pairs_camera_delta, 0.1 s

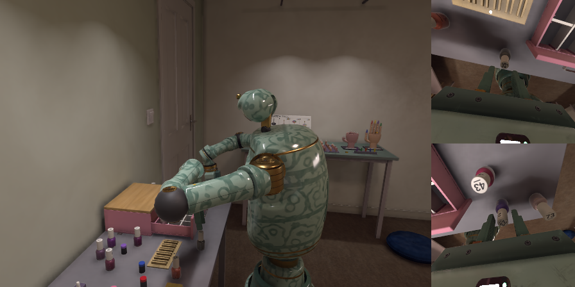R -6 254 1491, 16 97 20, 17 -22 96, 37. L -56 303 1091, 16 97 20, 17 -22 96, 37. Base. Camera 661, 1 -97 -23

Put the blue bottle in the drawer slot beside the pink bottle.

R: position x=+0 y=+0 z=+0 rotation rx=+0.1 ry=-0.1 rz=+0.5 grip=-37 | L: position x=+0 y=+0 z=+0 | base forward=+0 left=+0 turn_left=+0.0
